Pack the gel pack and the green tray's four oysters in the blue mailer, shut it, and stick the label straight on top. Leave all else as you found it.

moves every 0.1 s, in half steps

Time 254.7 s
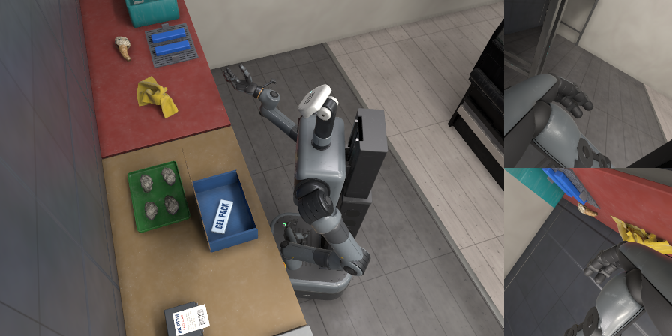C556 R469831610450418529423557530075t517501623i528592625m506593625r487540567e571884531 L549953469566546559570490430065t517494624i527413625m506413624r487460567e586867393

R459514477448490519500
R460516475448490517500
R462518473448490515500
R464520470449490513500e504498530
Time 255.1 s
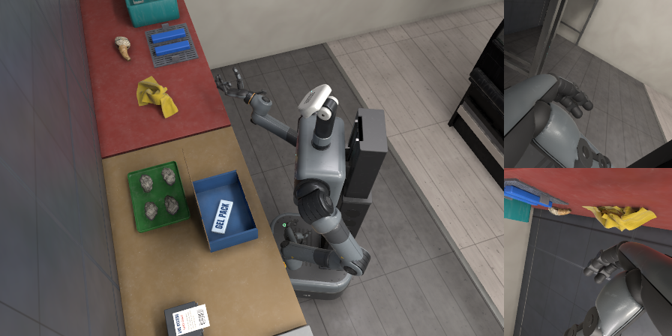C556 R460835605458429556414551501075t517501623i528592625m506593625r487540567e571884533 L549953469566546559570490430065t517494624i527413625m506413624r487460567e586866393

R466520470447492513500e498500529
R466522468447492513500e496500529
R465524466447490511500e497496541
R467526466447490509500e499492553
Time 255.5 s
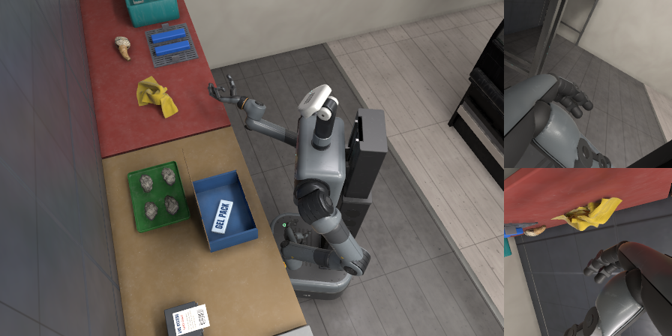C556 R453841599460452578410538477075t517501623i528592625m506593625r487540567e570884540 L549953469566546559570490430065t517494624i527413625m506413624r487460567e586866393

R469526466446492507500e492494545
R471526461446492507500e480500519
R472528457446492507500e476504501
R472526455446492505500e478502513
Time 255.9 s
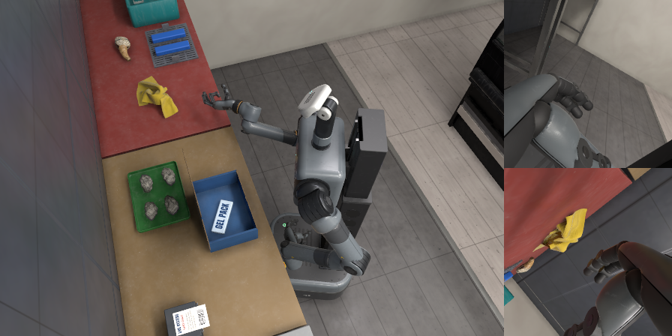C556 R446848591456485589411519459075t517501623i528592625m506593625r487540567e566884545 L549953469566546559570490430065t517494624i527413625m506413624r487460567e586867393

R474524455444492503500e473502512
R476524453444492501500
R475520447445492499500e468502500
R477518445445494497500e467500508
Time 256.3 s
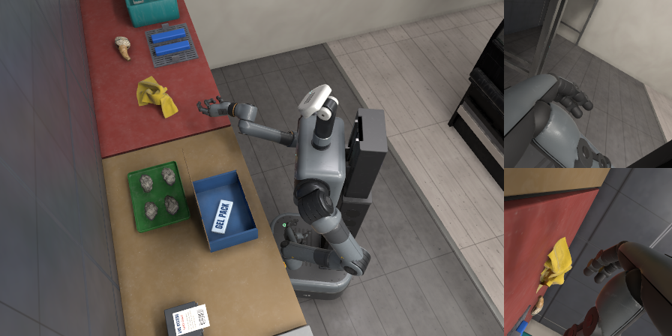C556 R440854580451521585413498450075t517501623i528592625m506593625r487540567e560884546 L549953469566546559570490430065t517494624i527413625m506413624r487460567e586866393

R480516442445494495500e466502500
R484514440445494493500e467500508
R485516433444494491500e466500500
R488516427446494489500e466500500
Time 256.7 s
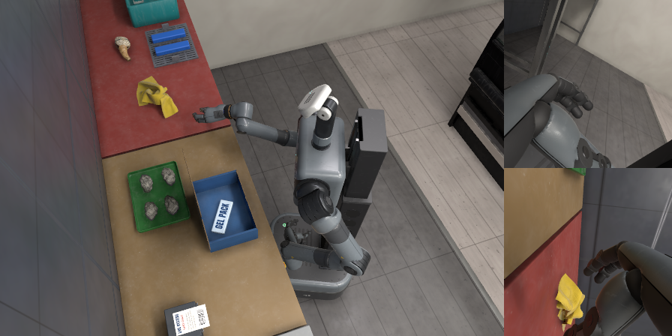C556 R436859566450556566415481451075t517501623i528592625m506593625r487540567e552884546 L549953469566546559570490430065t517494624i527413625m506413624r487460567e586866393

R492514424446494487500e468498500
R494512420446492485500e470498504
R497512418447492483500e472498500
R503514417449494480500e474498499
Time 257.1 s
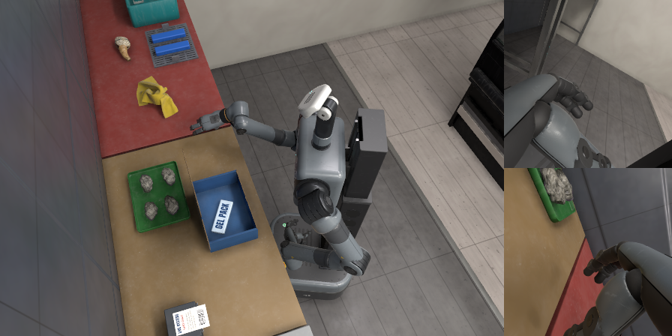C556 R435863547455583534415472456075t517501623i528592625m506593625r487540567e545884547 L549953469566546559570490430065t517494624i527413625m506413624r487460567e586866393

R505512417449496479500e476498501
R507510416450496476500e477496509
R510510420450496476500e480498499
R512508422450496474500e482500488
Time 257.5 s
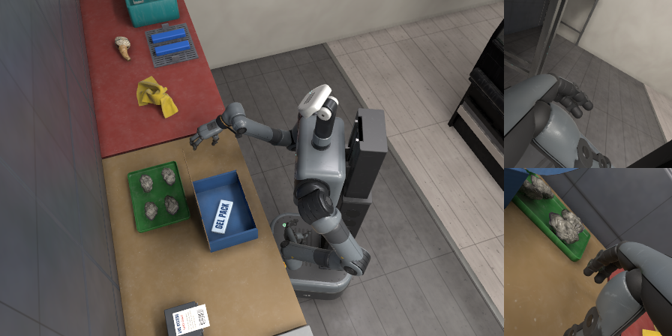C556 R437867527470595499411472465075t517501623i528592625m506593625r487540567e540883547 L549953469566546559570490430065t517494624i527413625m506413624r487460567e586867393

R514504424452498472500e485498496
R516502425454500470500e487494506
R519502429453500468500e489496506
R522500435457502465500e491496507
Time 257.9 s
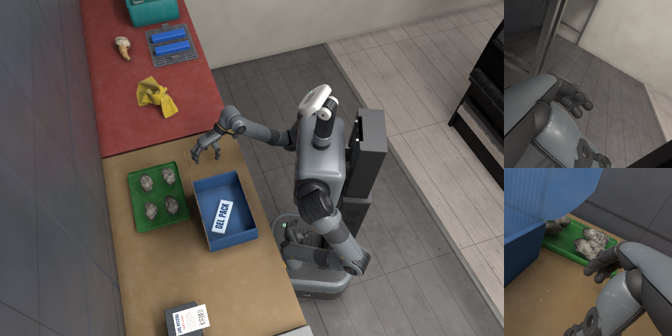C556 R441867509492593464406481473075t517501623i528592625m506593625r487540567e537882547 L549953469566546559570490430065t517494624i527413625m506413624r487460567e586866393

R524498438461502465500e492498501
R523498447468502470500e495498505
R519500459477502477500e499500504
R513500476486502484500
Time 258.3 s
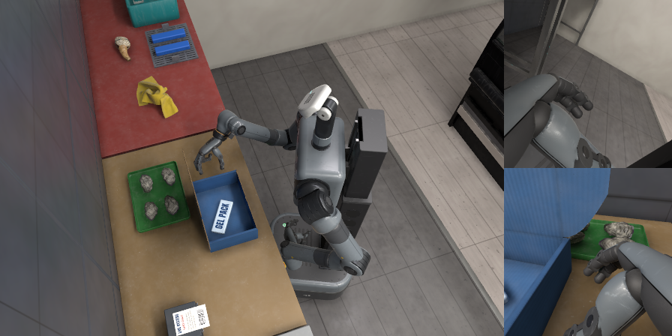C556 R447867496511581442403498477075t517501623i528592625m506593625r487540567e536882548 L549953469566546559570490430065t517494624i527413625m506413624r487460567e586867393

hold
hold
hold
hold
R506508481
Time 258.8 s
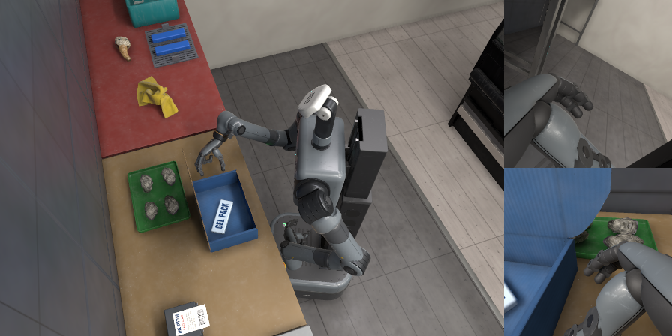C556 R448867495514579440403500478075t517501623i528592625m506593625r487540567e536882547 L549953469566546559570490430065t517494624i527413625m506413624r487460567e586866393

R509514464
R511514460
R509508464
R508504471e504500499
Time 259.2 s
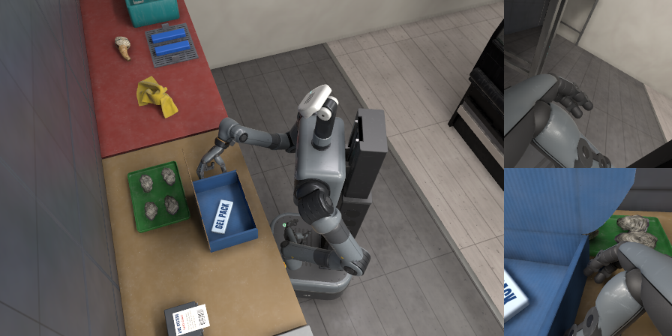C556 R450869487514579440403500478075t517501623i528592625m506593625r487540567e538883545 L549953469566546559570490430065t517494624i527413625m506413624r487460567e586866393

R510502472e501498506
R513500462e499498508
R517500447e496500503
R520500441
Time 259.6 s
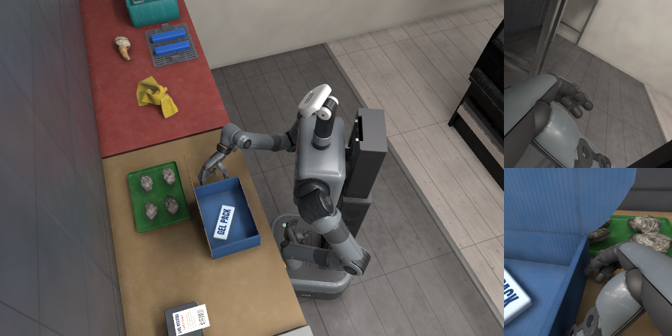C556 R452869479514579440403500478075t517501623i528593625m506593625r487540567e537883546 L549953469566546559570490430065t517494624i527413625m506413624r487460567e586866393

R522500437
R522500435e486496500
R522500435e481494507
R522502437
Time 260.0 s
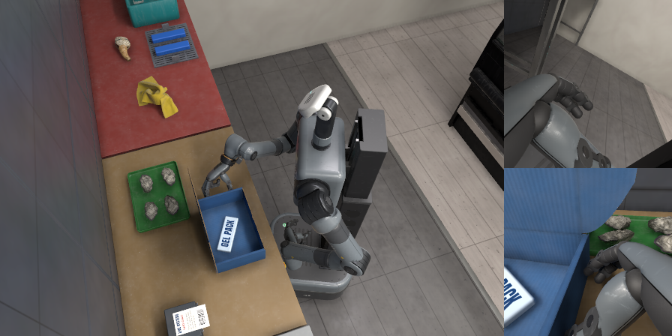C556 R457869465514579440403500478075t517501623i528593625m506593625r487540567e535882545 L549953469566546559570490430065t517494624i527413625m506413624r487460567e586867393

R518500441e484498486
R510494468e484494500
R500490500
R497492510
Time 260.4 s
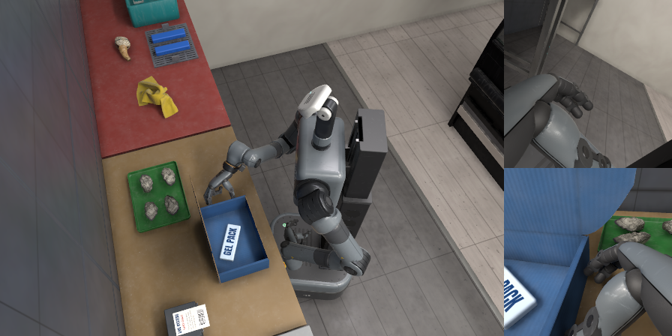C556 R459868458514579440403500478075t517501623i528593625m506593625r487540567e532882543 L549953469566546559570490430065t517494624i527413625m506413624r487460567e586866393

hold
hold
hold
R497476504
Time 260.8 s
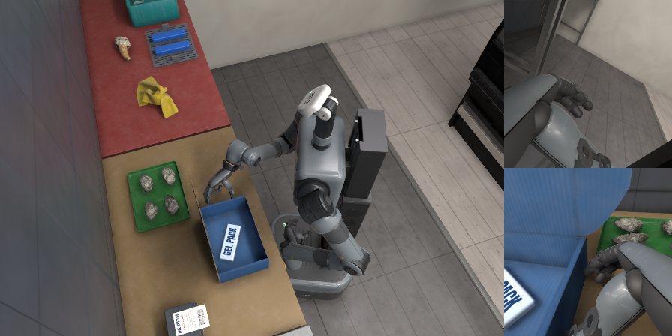C556 R459868458514579440403500477075t517501623i528593625m506593625r487540567e532882544 L549953469566546559570490430065t517494624i527413625m506413624r487460567e586866393

R488454514
R466452533500500502500
R447466553
R434484567501500504500
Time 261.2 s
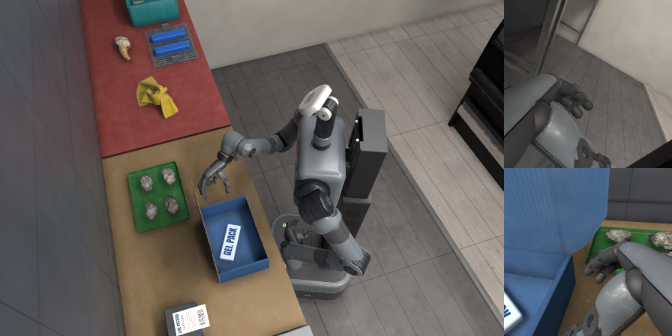C556 R452859465513579440403499477075t517501623i528593625m506593625r487540567e525879544 L549953469566546559570490430065t517494624i527413625m506413624r487460567e586866393

R427500570
R418506567501500504500
R413506558501500504500
R407504547501500506500
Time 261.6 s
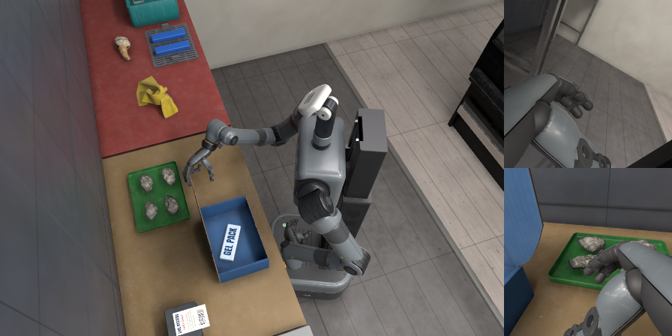C556 R435860480511580441403497477075t517501623i528593625m506593625r487540567e518875549 L549953469566546559570490430065t517494624i527413625m506413624r487460567e586866393

R404502537
R401502531501500504500
R399500529501500506500
R401500527
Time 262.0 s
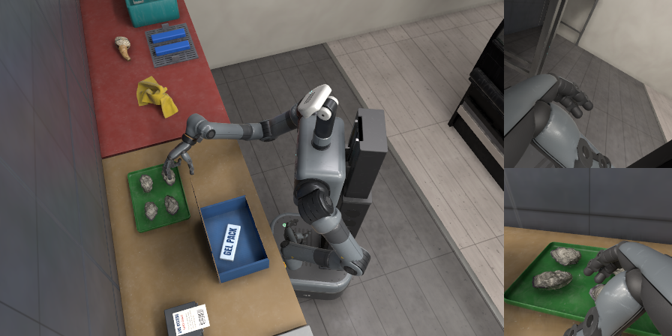C556 R413860487510580441403494476075t517501623i528593625m506593625r487540567e506867550 L549953469566546559570490430065t517494624i527413625m506413624r487460567e586866393

R400500523503500504500
R398498522503500506500
R398498522
R402502519501502504500
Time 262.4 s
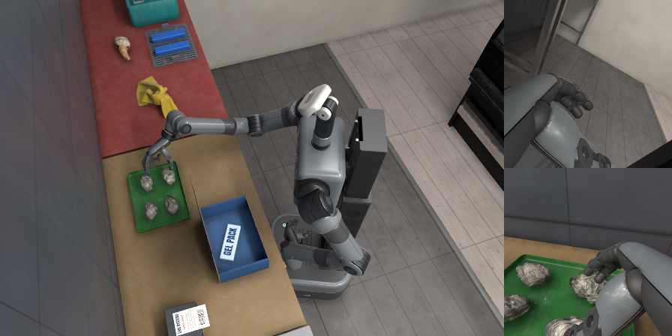C556 R390860493508581442404492475075t517501623i528593625m506593625r487540567e492853546 L549953469566546559570490430065t517494624i527413625m506413624r487460567e586866393

R411508512501502504500
R436518500
R462522491503502504500
R485516490
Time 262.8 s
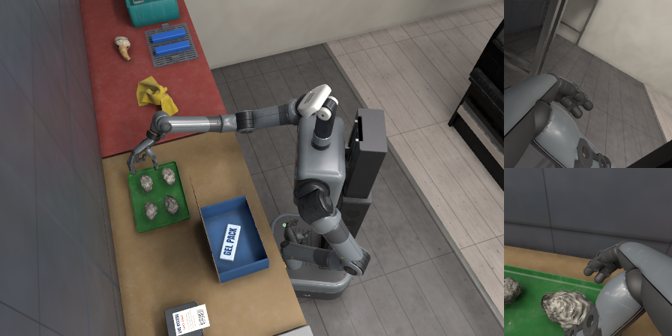C556 R376863493507581442404490475075t517501623i528593625m506593625r487540567e483840540 L549953469566546559570490430065t517494624i527413625m506413624r487460567e586866393

R496506497
hold
hold
R500518486500496500500
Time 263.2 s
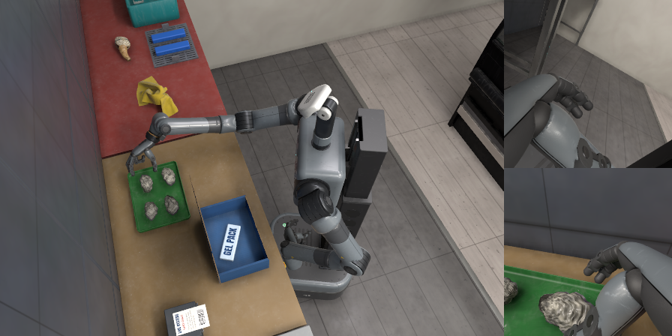C556 R375864493506582443404490476075t517501623i528593625m506593625r487540567e483840539 L549953469566546559570490430065t517494624i527413625m506413624r487460567e586866393

R498534472500492500500
R500542468500494500500
R502542467500496500500
R505538473
